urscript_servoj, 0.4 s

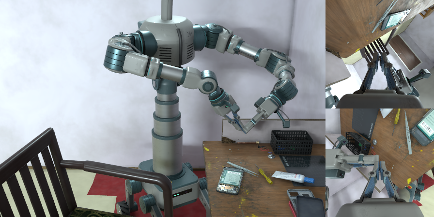R joints 104 28 -110 93 -74 40 62, 564 10 896, 17 55 -82, 0 -83 -56, 1. L joints 73 37 -75 82 -60 55 -109, 571 42 879, 0 -83 -56, 70 -41 59, 6. Torso joints 293. Base. Camera 1551 -794 1475, -83 41 -38, 45 89 -2
servoj([1.8176, 0.4823, -1.9134, 1.6282, -1.2997, 0.6943, 1.0741]) # right
rq_move(252) # right
servoj([1.2754, 0.6544, -1.3043, 1.4375, -1.0408, 0.9639, -1.9106]) # left
rq_move(238) # left
set_torso([0.293])
set_base([0.000, 0.000, 0.0000])

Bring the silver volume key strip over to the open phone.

servoj([1.8169, 0.4812, -1.9135, 1.6275, -1.2996, 0.6939, 1.0739]) # right
rq_move(251) # right
servoj([1.2727, 0.6464, -1.3061, 1.4341, -1.0450, 0.9569, -1.9098]) # left
rq_move(233) # left
